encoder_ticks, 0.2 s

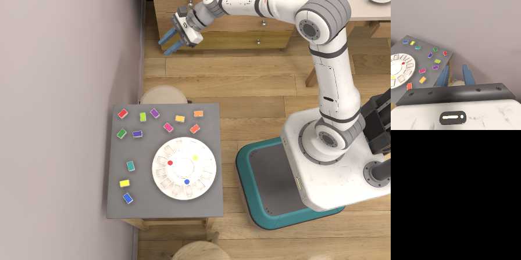R joints 57 25 106 72 51 56, 514 -396 1025, 79 14 -60, 25 -96 11, 32. Torso joints 455. Base. Camera 570 260 2072, -7 -32 -95, -97 24 0
2696,2333,3251,2864,2628,2682,32,455,0,0,2048

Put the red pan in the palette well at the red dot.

2641,2408,3168,2835,2632,2725,32,455,0,0,2048
